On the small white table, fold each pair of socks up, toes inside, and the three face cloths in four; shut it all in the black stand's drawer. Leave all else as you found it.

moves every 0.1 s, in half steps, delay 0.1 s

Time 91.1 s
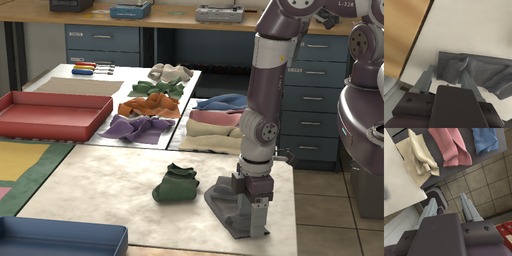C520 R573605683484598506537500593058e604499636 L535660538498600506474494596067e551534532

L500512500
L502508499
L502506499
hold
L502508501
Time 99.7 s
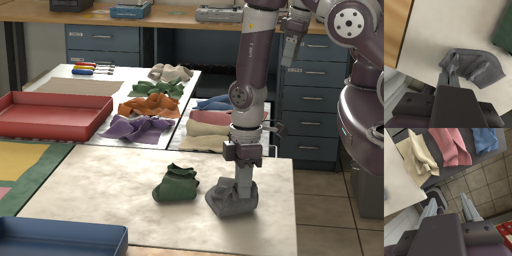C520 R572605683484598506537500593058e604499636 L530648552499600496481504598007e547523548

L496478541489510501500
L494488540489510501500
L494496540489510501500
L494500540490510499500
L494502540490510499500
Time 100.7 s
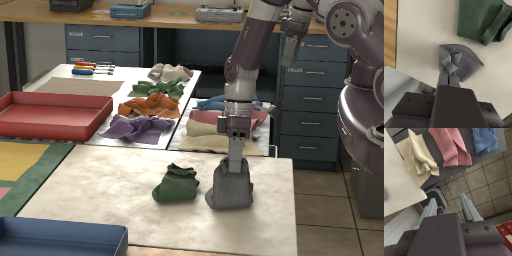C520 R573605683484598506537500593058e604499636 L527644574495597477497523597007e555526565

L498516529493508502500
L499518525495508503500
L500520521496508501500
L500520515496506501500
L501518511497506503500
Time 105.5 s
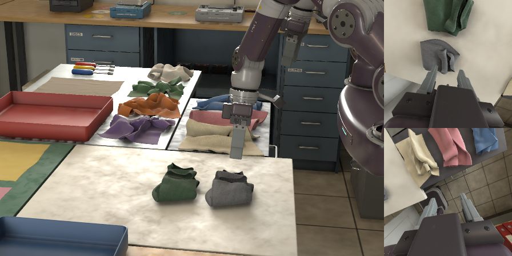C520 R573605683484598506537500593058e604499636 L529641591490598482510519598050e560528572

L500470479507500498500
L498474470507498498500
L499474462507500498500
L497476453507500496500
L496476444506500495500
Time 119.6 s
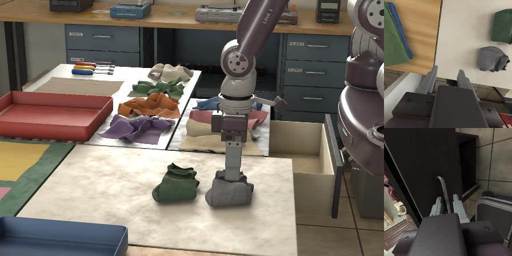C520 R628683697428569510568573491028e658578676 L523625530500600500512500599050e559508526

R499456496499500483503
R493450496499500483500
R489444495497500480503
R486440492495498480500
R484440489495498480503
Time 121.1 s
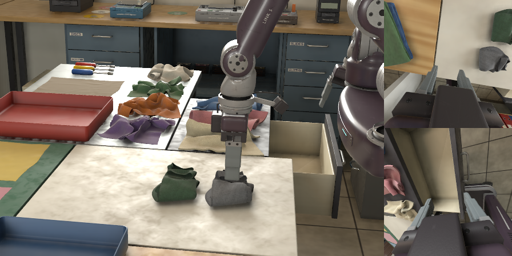C520 R609641686473596505595527487076e624521665 L523625530500600500512500599050e559508526

R431444459497500482500
R427444458495500482509
R429446458495500482500
R440456464496498484500
R466476480
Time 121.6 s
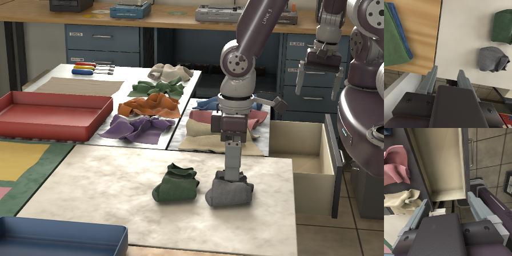C520 R591627676490599503599510487094e605505654 L523625530500600500512500599050e559508526

hold
hold
hold
hold
R476496482500500500500
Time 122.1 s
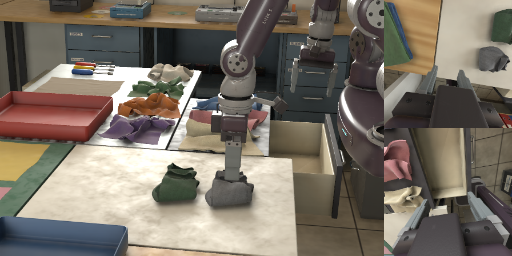C520 R589625675492600502599508487094e602503650 L523625530500600500512500599050e559508526

R454496466
R443498454501500498500e468502468 Le498500499
R445498453e472502467
R445498453498500499500e475504464 Le498500499
R448498451e477504466
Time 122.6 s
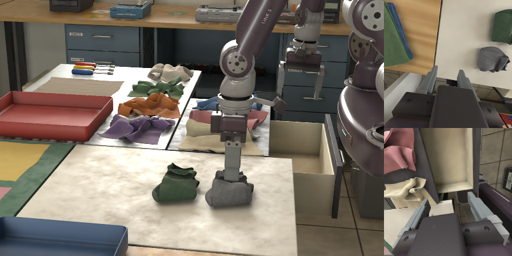C520 R576625665494600502599507487094e595503644 L523625529500600500512500599050e559508526

R450498450498498499500e479504467 Le498500499
R451498448
R453498447
R454500445
R456500445498500499500
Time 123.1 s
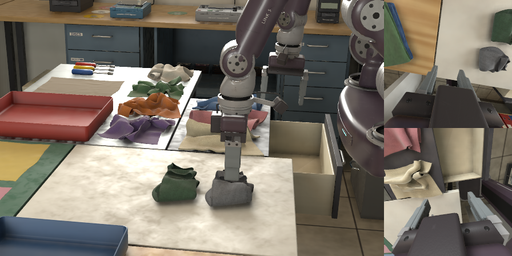C520 R563626652495600502599506488094e589504636 L523625530500600500512500599050e559508526

R459500442
R462500439
R463502435
R463504429
R462506424
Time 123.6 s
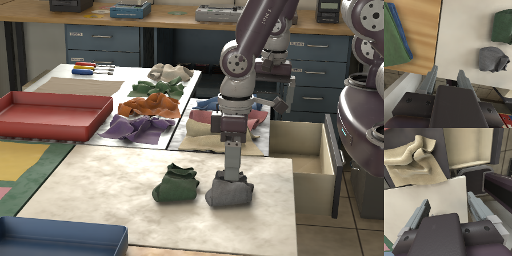C520 R552626637495600501599505488094e582505628 L523625529500600500512500599050e559508526

R463508420498500499500
R462508416
R465510415
R465512413
R467514415
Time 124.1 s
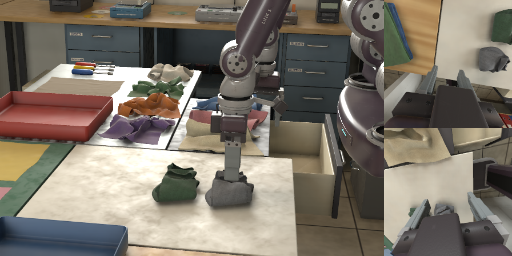C520 R542629616496600501599504487094e574508617 L523625529500600500512500599050e559508527

R468514418498500499500
R471516423
R473516428
R476516434
R478516439
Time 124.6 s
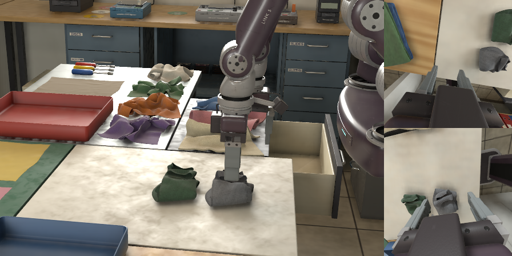C520 R534633596497600501599503487094e567514604 L523625529500600500512500599050e559508527

R482518449
R486518456
R487518465
R490518470
R491520474
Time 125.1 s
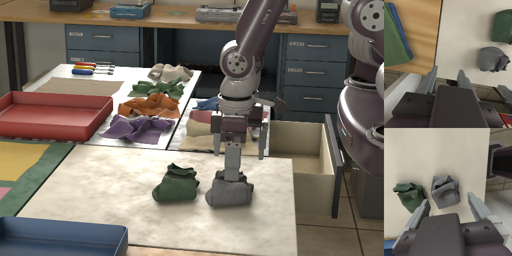C520 R529638584497600501599503487094e563520596 L523625529500600500512500599050e559508526

R494522477
R495524480
R495524482
R497526489
R498524493
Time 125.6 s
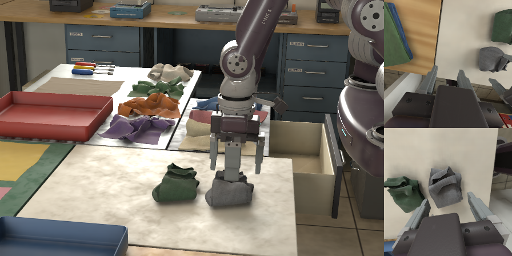C520 R527645578497600500599503487094e559525591 L523625529500600500512500599050e559508526

R501516496
hold
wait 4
R501498502
hold
hold
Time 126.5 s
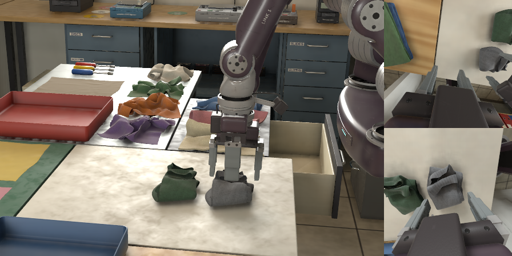C520 R527648577496600500599504487094e558528590 L523625529500600500512500599050e559508526

hold
R501514502502500501500
R499528502
R499532502501500502500
R499528502
R500524500
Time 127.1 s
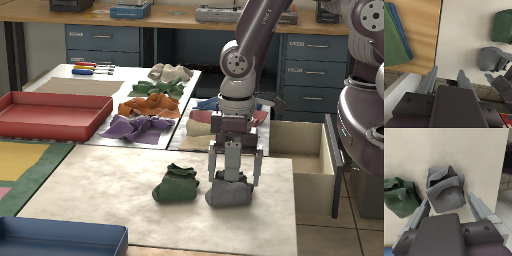C520 R526652578496600501599504487094e555532589 L523625529500600500512500599050e559508526

R502522501
R502520501
R501518502
R501516502
R502512501
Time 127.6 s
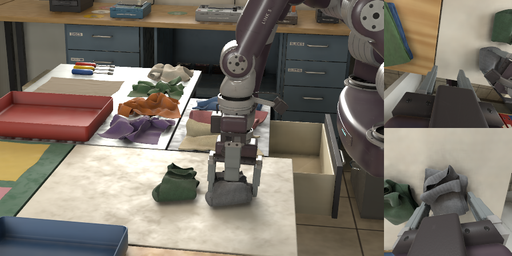C520 R526659578495600501599505487094e553537587 L523625529500600500512500599050e559508526

R502510501
R502508501
R502504501
hold
hold
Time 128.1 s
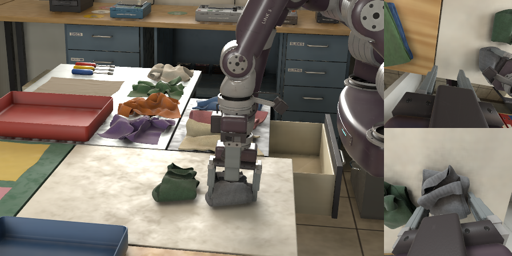C520 R526661578495600501599505487094e552539587 L523625529500600500512500599050e559508526

hold
R502502501499498502497
hold
R501504502500500500497
hold
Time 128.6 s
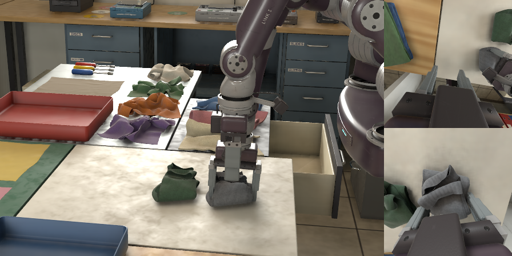C520 R526661577495600501599505488088e552539587 L523625529500600500512500599050e559508526

R501504502501500502497
R501502502501500502500
R501504502500500500497
R501504502500500500500
R501502502501500502497
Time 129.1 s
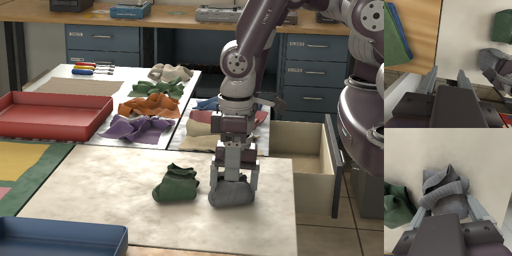C520 R526661578496600501599504488082e552539587 L523625529500600500512500599050e559508526

R501502502501500502500
R502504501500500500497
R501504502500500500500
R501502502500500500497
hold
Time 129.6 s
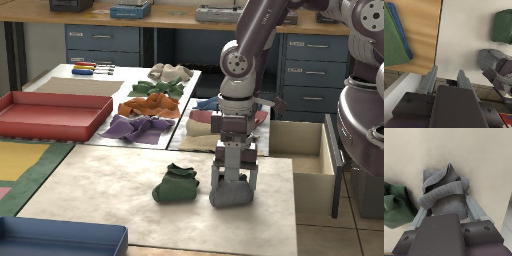C520 R526661578495600501599505488074e552539587 L523625529500600500512500599050e559508526

hold
R502502501501500502497
hold
R502502501500500500497
hold
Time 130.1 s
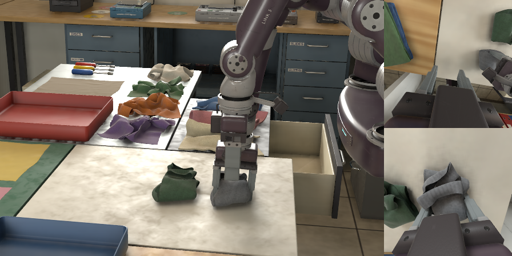C520 R526661578495600501599505488068e552539587 L523625529500600500512500599050e559508526

R501502502500500500497
hold
R502502501500500500497
hold
hold
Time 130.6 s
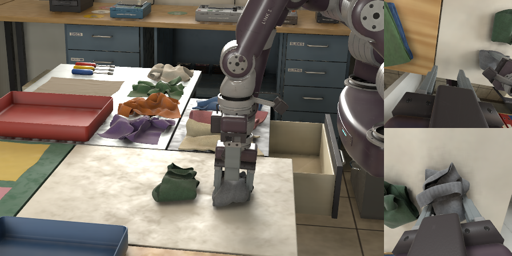C520 R526661577495600501599505488062e552539587 L523625529500600500512500599050e559508526

R501502502500500500497
hold
R504502501500500500497
hold
R504502501502500501497
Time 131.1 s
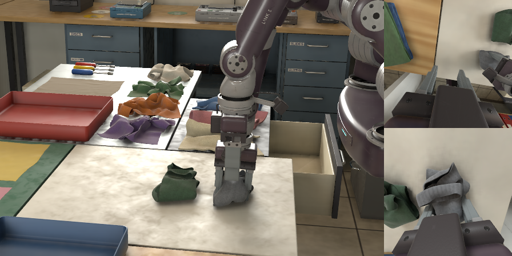C520 R526661577495600501599505488057e552539587 L523625529500600500512500599050e559508526

hold
hold
hold
R501502502500500500497
R501502502500500500508
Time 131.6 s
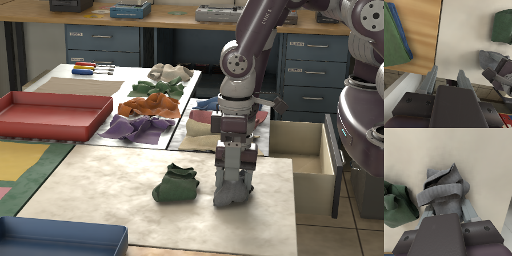C520 R526661577494600501599506488052e552539587 L523625529500600500512500599050e559508526

R504502501501500498497
hold
R501502502500500500497
hold
R504502501500500500497
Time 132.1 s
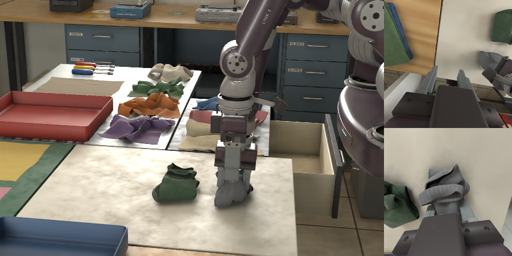C520 R526661578494600501599506488046e552539587 L523625529500600500512500599050e559508526

hold
hold
hold
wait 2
R504502501501500498497
R504502501501500498496
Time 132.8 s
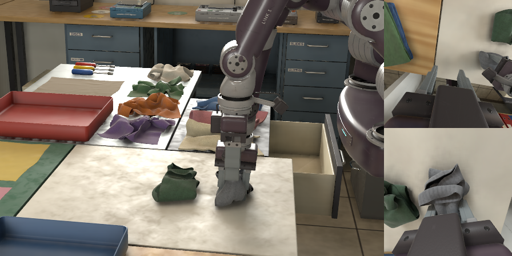C520 R526661577494600501599506488044e552539587 L523625529500600500512500599050e559508526

hold
R503504503500500500497
hold
R504502501501500498497
hold
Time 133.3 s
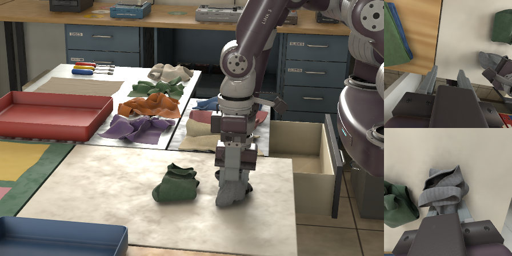C520 R526661577494600501599506488038e552539587 L523625529500600500512500599050e559508526

R503504503501500498497
hold
hold
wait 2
R502498501500500500500
hold
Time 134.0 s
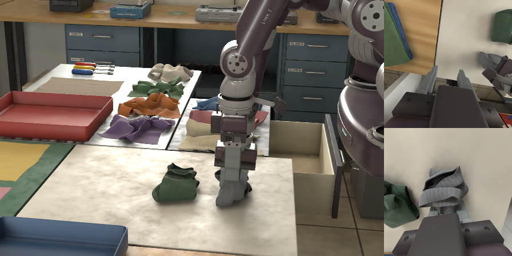C520 R526661578495600501599506488033e552539587 L523625529500600500512500599050e559508526

hold
hold
hold
R501502502500500500497
R501502502500500500508
R502502501500500500497
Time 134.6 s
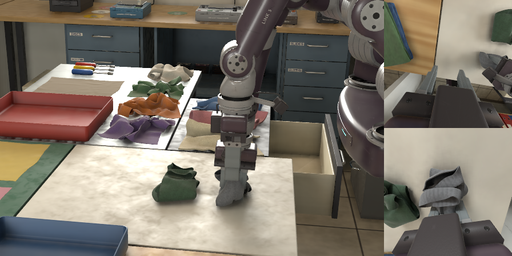C520 R525661578494600501599506488031e552539587 L523625529500600500512500599050e559508526

hold
hold
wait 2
R504496501
R504490501
R502484501
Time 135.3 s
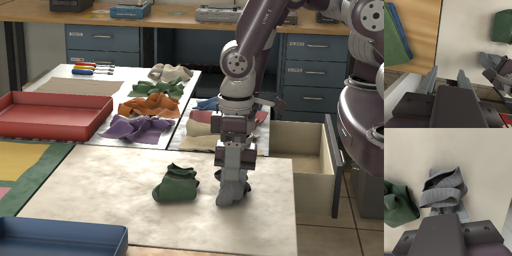C520 R526661578494600501599506488029e552539587 L523625529500600500512500599050e559508526

R502480501500500500497
R503476503500500500496
R502474507
R503474511499500498500
R506472514
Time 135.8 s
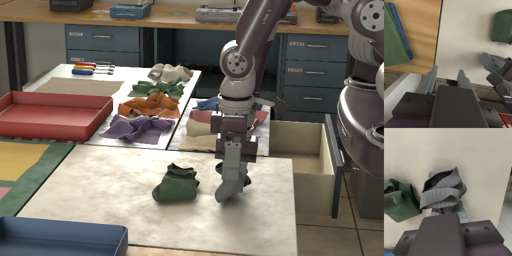C520 R526656578494600501599506488026e554535588 L523625529500600500512500599050e559508526

R509468519499498498500
R510464524501498498500
R510464528501498496500
R511462533500498494500
R511458534500498494500
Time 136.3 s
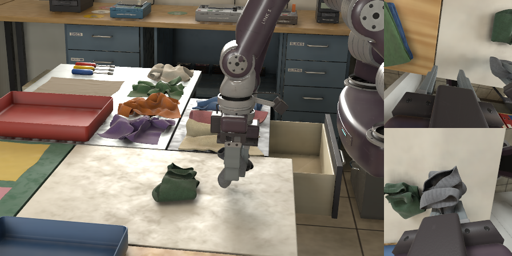C520 R528648583497600501599503490026e557527593 L523625529500600500512500599050e559508526

R513460535499498496500
R510474522499498498500
hold
R502498501
hold
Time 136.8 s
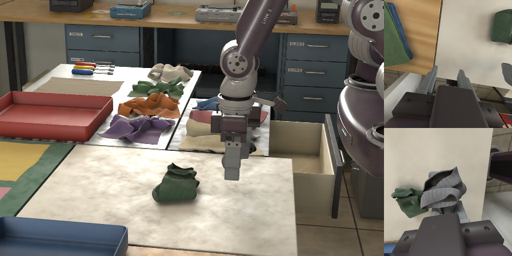C520 R530640590500600499600500491026e561521599 L523625529500600500512500599050e559508526

hold
hold
hold
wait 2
R510494528500494500500
R521490556500490500500
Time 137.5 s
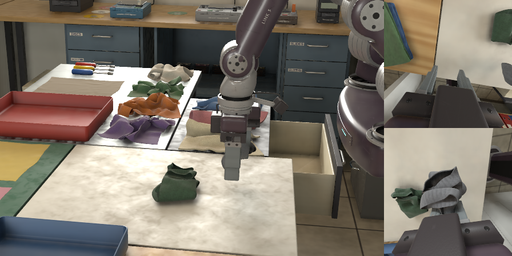C520 R530640590500600500600500492026e560521599 L523625529500600500512500599050e559508526

R529490571500488500500
R531490572500486500500
R531490572500484500500
R532490570502484499500
R533492572502484499500
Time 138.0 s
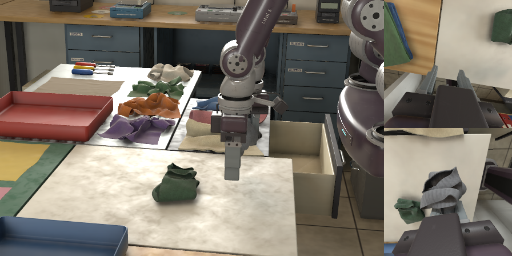C520 R537638608500600499600500504026e563517610 L523625529500600500512500599050e559508526

R535492573500484500500
R537492573500484500500
R539494574502482499500
R538496576502482499500
R540496576500482500500
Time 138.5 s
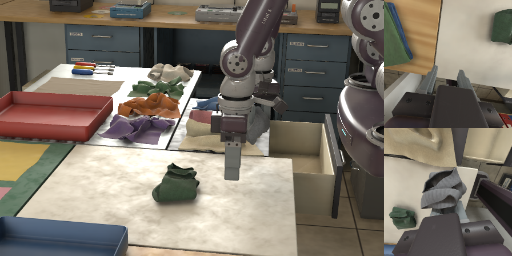C520 R546636627500600499598500520026e568514622 L523625529500600500512500599050e559508526

R542498577500480500497
R545500580502480501496
R551500582502480499500
R557498582502478499500
R561498585502476501500
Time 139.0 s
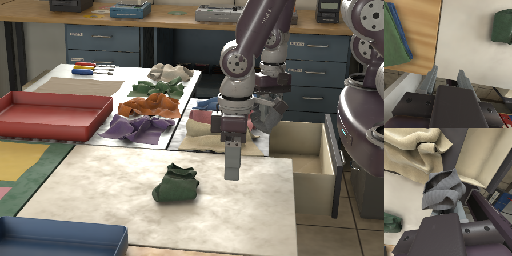C520 R557637648500600499593500537024e574513636 L523625530500600500512500599050e559508526

R561500585502476501500
R561502585502474499500
R559502584502474499500
R554500585502474499500
R552500584502474499500
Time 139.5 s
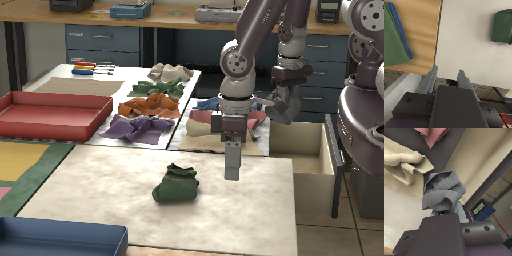C520 R572637669499600499582501557023e585513651 L523625530500600500512500599050e559508526

R547502583502474499500
R539502580502476499500
R531502580502474499500
R526504581501472498500
R525508585501472498500
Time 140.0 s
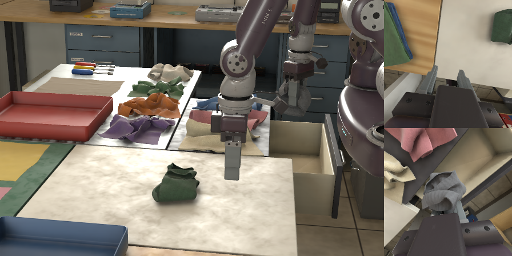C520 R582638691500600499567501574023e593517663 L523625530500600500512500599050e559508526

R525512586502470501500
R525514586502470501500
R523516584502470501500
R521518579502470501500
R518520574502470501500
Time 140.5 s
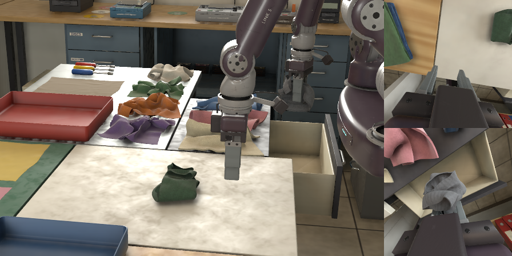C520 R588642713500600499545501589023e597526675 L523625530500600500512500599050e559508526

R516522567502474499500
R514524560504476499500
R511526549502480501500
R509528540502484501500
R506532529502488501500
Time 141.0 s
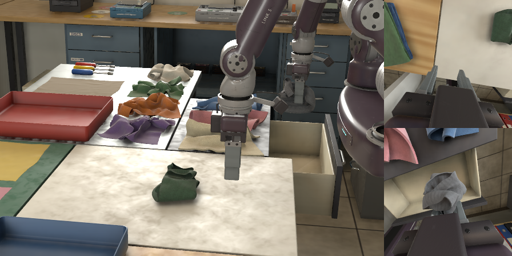C520 R591649729500600499525501597023e600538684 L523625530500600500512500599050e559508526

R504538522502490501497
R503544518502492501496
R503552518502492501500
R504558516502492501500
R502562513502494501500
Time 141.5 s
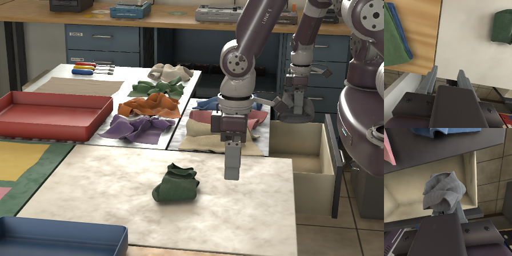C520 R592661734500600499517501599021e600550690 L523625530500600500512500599050e559508526

R503564509502494501500
R502562507
R502558507502496501500
R501552504
R499548502
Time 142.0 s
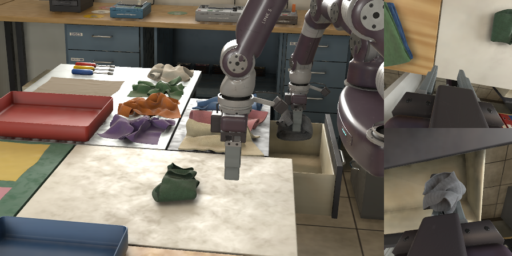C520 R593678737500600499512501599021e600566693 L523625530500600500512500599050e559508526

R498544499
R494540500
R491538502
R489536501
R487534500
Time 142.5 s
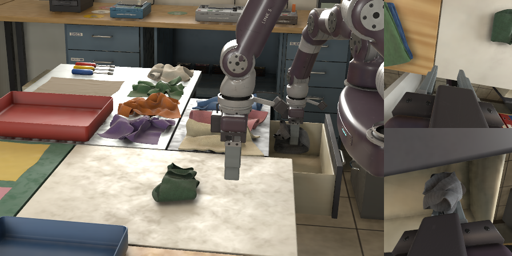C520 R591689738500600499513501599021e599578694 L523625530500600500512500599050e559508526

R485532502
R485528502
R492516500
hold
hold
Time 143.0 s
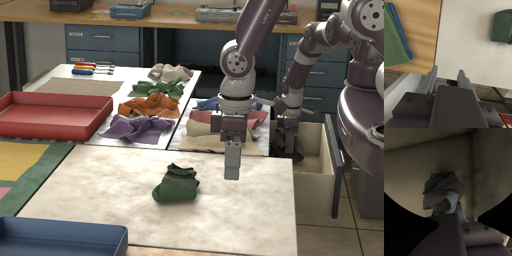C520 R588697738500600499513500599021e597588693 L523625530500600500512500599050e559508526

hold
R501498498
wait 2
R498506499
R494514500
R492518500
